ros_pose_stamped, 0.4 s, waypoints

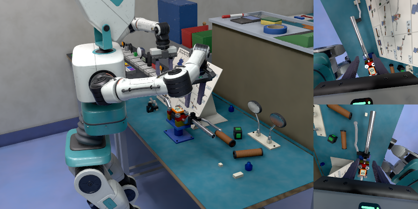R 434 -98 240, -7 24 -97, -97 -26 0, 51. L 364 192 252, 0 -6 -100, 100 7 0, 52. Base. Camera 40 -1574 930, 14 90 -41, 98 -17 -5
right_pose: {position: {x: 0.4343, y: -0.0981, z: 0.2400}, orientation: {x: -0.787, y: 0.604, z: 0.100, w: 0.074}}
right_gripper: {position: 0.0513}
left_pose: {position: {x: 0.3636, y: 0.1918, z: 0.2522}, orientation: {x: 0.682, y: 0.730, z: -0.021, w: 0.022}}
left_gripper: {position: 0.0518}
base: {forward: 0.0000, left: 0.0000, turn_left: 0.000}

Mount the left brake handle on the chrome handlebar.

right_pose: {position: {x: 0.4342, y: -0.0980, z: 0.2395}, orientation: {x: -0.790, y: 0.599, z: 0.101, w: 0.079}}
left_pose: {position: {x: 0.3636, y: 0.1918, z: 0.2522}, orientation: {x: 0.680, y: 0.733, z: -0.021, w: 0.025}}
base: {forward: 0.0069, left: 0.0000, turn_left: 0.040}
